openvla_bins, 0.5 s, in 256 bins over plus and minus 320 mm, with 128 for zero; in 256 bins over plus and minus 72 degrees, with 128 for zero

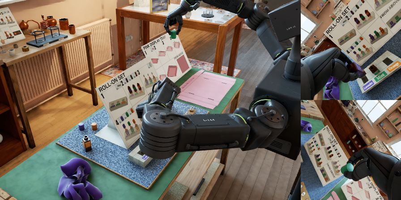R 105 -307 1221, 0 85 52, -99 -6 11, 19, tips 14 23 105, 20 54 105, 6 54 105, -9 36 47, -18 35 42. L -12 81 1066, 0 85 52, 80 31 -51, 14, tips 13 -19 104, 13 -54 105, 6 -37 53, -8 -36 47, -18 -35 43. Base. Camera 1678, 0 -85 -52

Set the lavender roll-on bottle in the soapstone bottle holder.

128 128 128 128 128 128 11 127 128 128 128 128 128 128 128 128 128 128 128 128 128 128 122 157 138 129 126 128 0 128 128 128 128 128 128 128 128 128 128 128 128 128 128 128 128 128 128
